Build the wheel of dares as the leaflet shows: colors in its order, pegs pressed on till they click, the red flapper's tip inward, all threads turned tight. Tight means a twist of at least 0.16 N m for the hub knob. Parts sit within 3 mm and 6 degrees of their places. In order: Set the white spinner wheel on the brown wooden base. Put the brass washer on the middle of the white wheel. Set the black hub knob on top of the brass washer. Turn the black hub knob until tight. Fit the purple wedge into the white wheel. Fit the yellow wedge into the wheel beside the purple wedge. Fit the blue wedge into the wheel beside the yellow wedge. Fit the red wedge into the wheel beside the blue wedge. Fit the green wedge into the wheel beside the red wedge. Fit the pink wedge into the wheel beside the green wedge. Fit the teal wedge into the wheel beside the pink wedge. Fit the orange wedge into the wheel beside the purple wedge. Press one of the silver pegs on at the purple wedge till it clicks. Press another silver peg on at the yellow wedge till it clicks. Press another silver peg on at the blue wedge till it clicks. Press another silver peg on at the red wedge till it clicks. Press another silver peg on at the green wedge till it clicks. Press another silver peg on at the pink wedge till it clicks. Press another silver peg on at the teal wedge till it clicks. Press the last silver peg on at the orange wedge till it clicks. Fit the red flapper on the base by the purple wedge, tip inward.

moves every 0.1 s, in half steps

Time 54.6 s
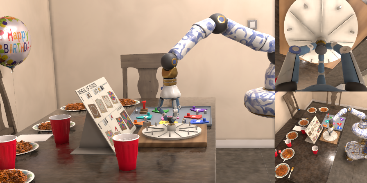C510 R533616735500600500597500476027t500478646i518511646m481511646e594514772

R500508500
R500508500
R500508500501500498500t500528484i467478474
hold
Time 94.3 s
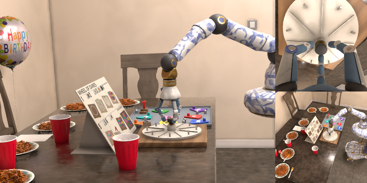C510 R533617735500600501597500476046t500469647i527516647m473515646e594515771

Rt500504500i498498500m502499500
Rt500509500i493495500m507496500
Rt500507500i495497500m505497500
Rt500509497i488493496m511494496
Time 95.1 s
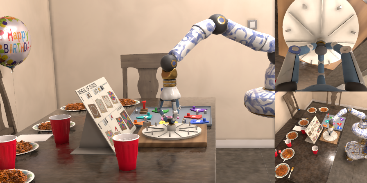C510 R533617735501600501596500473028t500478646i519510645m480511645e594515771

R500498500500546500500
R501498498500574500500
R501498498500596500500
R500498500500606500500
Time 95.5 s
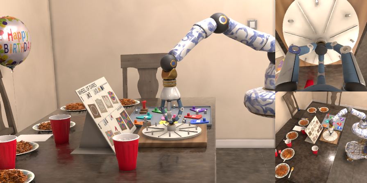C510 R533617735501600500565500424028t500478645i519510645m481512645e595514768

R500498500500608500500
R500498500502608501500
R500498500502606501500
R500498500500608500500
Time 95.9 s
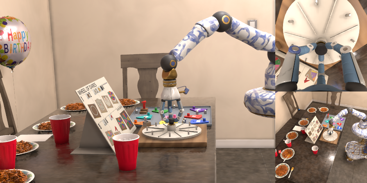C510 R533617735500600500491500400028t500478645i519510645m481512645e597512762

R500498500500608500500
R500498500502608501500
R500498500502608501500
R500498500500606500500
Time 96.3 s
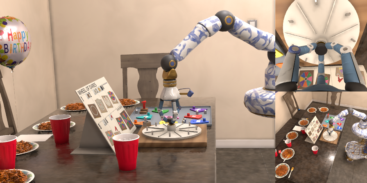C510 R533617735500600500422500437027t500478645i519510645m481512645e599511757

R500498500500608500500
R502498501500608500500
R502498501501608498500
R501498503501608498500
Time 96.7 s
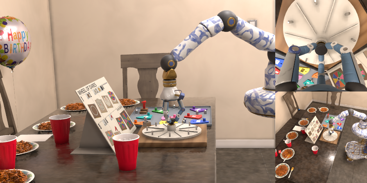C510 R533617735501600500401501512027t500478645i519510645m481512645e601512751

R502498501503610499500i465482473m533478474
R502498501502608501500
R502498501502608501500
R502498501500608500500
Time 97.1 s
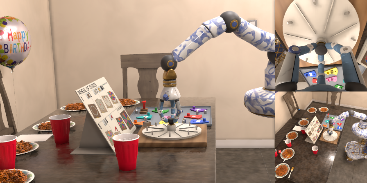C510 R533617735500600500440500580027t500478645i519511645m481511645e603513745

R502498501501608498500
R504498502501608498500
R504498502500604500500
R504498502500584500500
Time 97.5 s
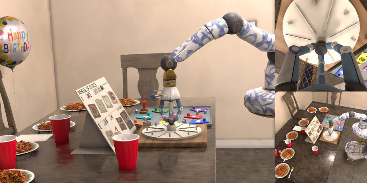C510 R533617735500600500512500599027t500478645i519510645m481512645e604514740

R502498501501562498500
R502498501501534498500
hold
Ri463484473m531476474
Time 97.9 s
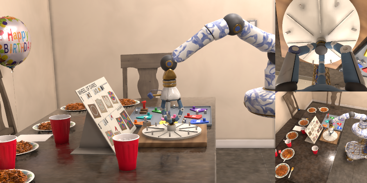C510 R533617735500600500532500595027t500478645i520509645m482512645e605515738

hold
R502498501500502500500
R502498501500510500500i462485472m531475474e504504491
R500498500500516500500
R501498498500516500500
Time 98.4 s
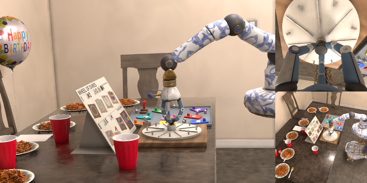C510 R533617735500600500537500593027t500478645i520509645m482512645e605516737

R500498500500512500500
R500498500500510500500
R500498500500510500500
R502498501500508500500i462486473m530474474
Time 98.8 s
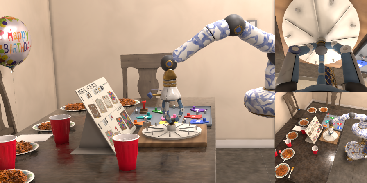C510 R533617735500600501544499590027t500478645i520509645m482512645e605516737

hold
hold
R500498500500510500500
R500498500500516500500
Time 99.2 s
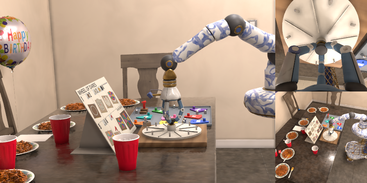C510 R533617735500600501545499589027t500478645i520509645m482512645e606516736

R500498500500516500500
R500498500500514500500t500528483i461487472m530473473
R500498500500512500500
R500498500500512500500
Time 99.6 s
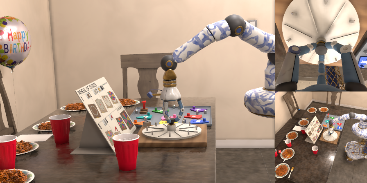C510 R533617735500600501554499584027t500478645i520509645m482513645e606517736

hold
hold
Rt500522489i468487480m526479481
Rt500508497i488497496m508491496
Rt500499500i500501500m499500500
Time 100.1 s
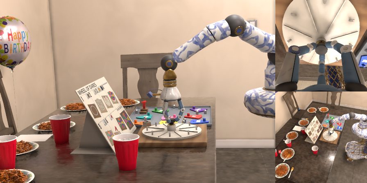C510 R533617735500600501556499583029t500478646i522508646m483514645e606517736

Rt500499500i500501500
R500500500t500499500i500501500m498500500
Rt500498500i501501500
Rt500494500i505504500m495501500
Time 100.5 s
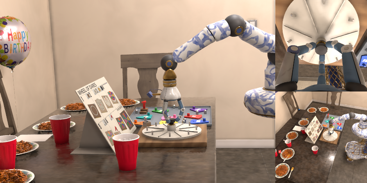C510 R533617735500600501557499582034t500475646i524510646m480515646e606517736

Rt500493500i505506500m492501500
hold
Rm496501501
hold
hold
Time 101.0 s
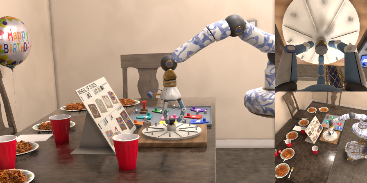C510 R533617735500600501557499582047t500468646i528515646m472516647e606517736

R500494500
R500490500t500500501i500501501
R500484500
R502480505t500502500i498500500m502498500
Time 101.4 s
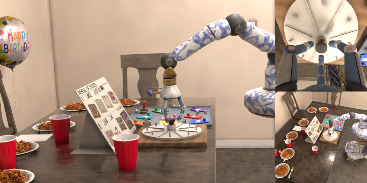C510 R533614735500600501557499582048t500468647i528516647m473516647e606516736

R507472523t500507500i493496500m507495500
R513466548498496499500t500509500i492495500m507495500
R524466577498488499500t500509497i489494496m510494496
R531472600500482500500t500501500i498499500m502499500
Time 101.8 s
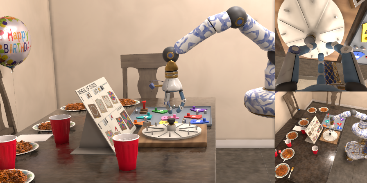C510 R537608747500600500552500585027t500478645i519511645m481510645e609508740

R535484615501476498500t500503501i497499501m503499501
R536494622501470498500t500510497i488493495m512493495
R537498625500464500500t500501500i499500500m500500501
R539498626500462500500t500504499i495497498m505497498
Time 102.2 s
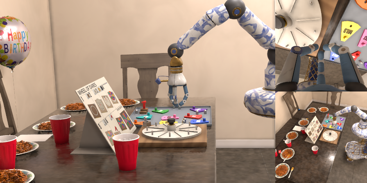C510 R545606773500600499531501595017t500482645i514508644m486508645e610498753

R539498626503460499500t500496502i505503503m495503503
R537500625503458499500
R538500623500458500500
R537500625500456500500
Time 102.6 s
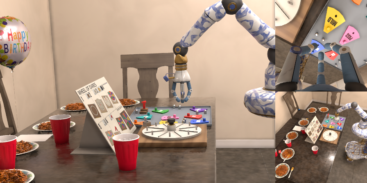C510 R554606799500600500501500600023t500480646i517510646m483510647e611493769

R536498627500454500500
R537498625500454500500
R538500623502456501500
R539500626503456499500
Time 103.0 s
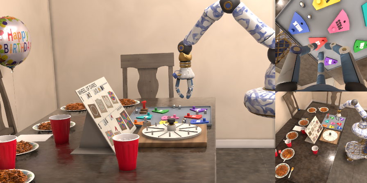C510 R561606823500600500472500596024t500480646i517510646m483510647e612491785

R537500625501458498500
R537500625500460500500
R537500625502464501500
R538504623502466501500e505522571
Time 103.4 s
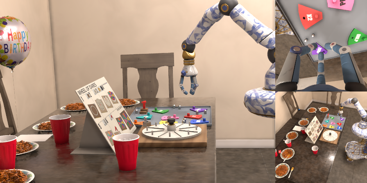C510 R571607853500600500443500582024t500480646i517510646m483510647e614494802

R534530608500470500500e497536569
R527556590500476500500
R519568568502484501500
R514564551502490501500
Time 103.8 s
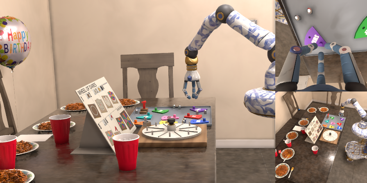C510 R576616869501600499431501572024t500480646i517510646m483510647e613503816

R508554530
R504542515
R502524505
hold
